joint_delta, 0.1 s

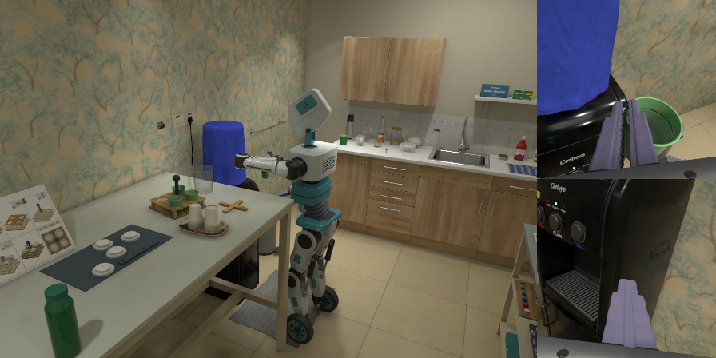R joints 55 60 -120 81 -115 -46 3, 487 -270 777, 72 64 -27, 66 -75 0, 0. L joints 94 19 -102 129 21 -80 -64, 473 -66 1068, 80 -41 -44, -29 -91 31, 7. Torso joints 396. Base. Camera -999 2051 1920, 52 -78 -34, -83 -56 2

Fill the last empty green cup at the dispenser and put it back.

R500501500501501501499501 L558567558540591478477493
